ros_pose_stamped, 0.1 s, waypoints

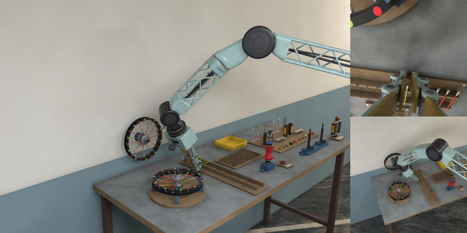R 900 -243 34, -33 -38 -86, 76 -65 0, 10. Base. Camera 802 1319 733, 12 -95 -28, -99 -12 0
pose: {position: {x: 0.8997, y: -0.2434, z: 0.0344}, orientation: {x: 0.877, y: 0.405, z: -0.236, w: 0.109}}
gripper: {position: 0.0100}
base: {forward: 0.0000, left: 0.0000, turn_left: 0.000}

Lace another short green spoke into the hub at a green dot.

pose: {position: {x: 0.9005, y: -0.2425, z: 0.0341}, orientation: {x: 0.877, y: 0.405, z: -0.237, w: 0.109}}
gripper: {position: 0.0000}
base: {forward: 0.0000, left: 0.0000, turn_left: -0.001}
